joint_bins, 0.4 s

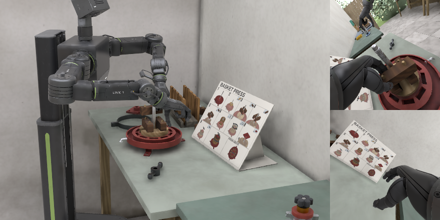R joints 84 90 -89 117 90 -34 3, 491 -330 229, 20 19 -96, 89 38 26, 59, tips 12 4 105, 20 75 105, 6 75 106, -9 34 55, -18 33 50. L joints 89 48 -102 131 75 -44 24, 366 35 166, -13 -6 -99, -42 91 0, 23, tips 13 -22 104, 20 -57 105, 5 -57 105, -9 -35 47, -18 -35 43. Torso joints 698. Base. Camera 625 -2110 847, -10 95 -31, 99 11 1

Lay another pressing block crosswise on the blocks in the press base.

128 128 128 128 128 128 128 186 128 128 128 128 128 128 128 128 128 128 128 128 128 128 128 127 128 128 128 127 128 128 26 128 128 128 128 128 128 128 128 128 128 128 128 128 128 128 128 128 128 128
